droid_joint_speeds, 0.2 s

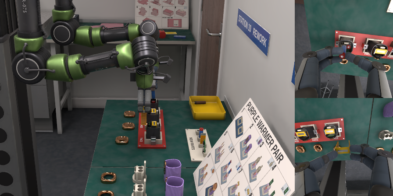R joints 2 -9 114 43 -102 98, 399 -154 155, 0 3 -100, 1 -100 -3, 26, tips 0 -22 130, 12 21 131, -12 21 131. L joints -7 -7 106 36 -88 100, 432 120 114, 7 6 -100, 3 -100 -6, 3, tips 0 10 129, 12 -9 131, -12 -10 131. Torso joints 741. Base. Camera 410 -1378 706, 0 92 -39, 100 1 1

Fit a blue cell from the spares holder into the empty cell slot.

[0.00, 0.01, -0.01, 0.00, 0.00, 0.00, 0.91, 0.000, 0.000, 0.000, 0.000, 0.000, 0.000, 0.000, 0.000, 0.000, -0.08, -0.11, -0.05, -0.14, 0.31, -0.13, 1.00, 0.000, 0.000, 0.000, 0.000, 0.000, 0.000, 0.000, 0.000, 0.000, 0.000, 0.000, 0.000, 0.00]
